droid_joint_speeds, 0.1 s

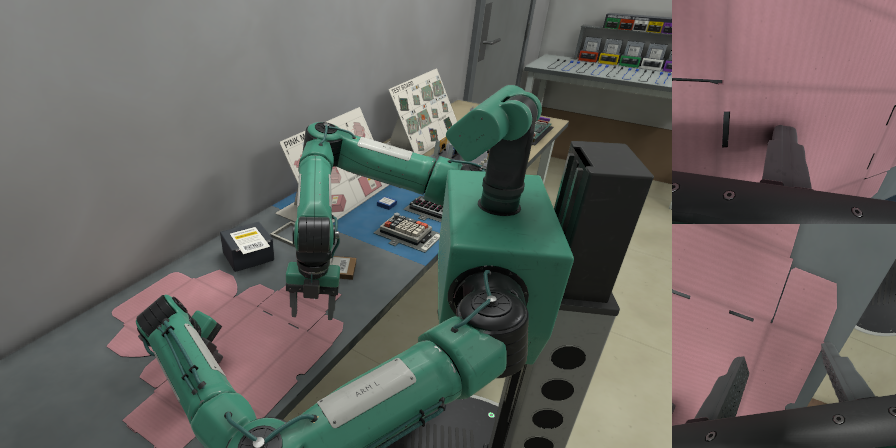R joints 102 10 -95 113 -83 84 6, 417 61 79, 5 -1 -100, -99 -11 -4, 70. L joints 81 43 -84 88 110 -80 18, 611 170 15, -19 -44 -88, -36 -80 48, 0. Torso joints 473. Base. Camera 215 869 812, 15 -84 -52, -98 -18 0

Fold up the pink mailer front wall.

[-0.08, -0.48, -0.09, -0.36, -0.08, -0.08, 0.94, 0.36, 0.00, -0.01, 0.00, 0.00, 0.00, 0.00, 0.00, 1.00, 0.000, 0.000, 0.000, 0.00]
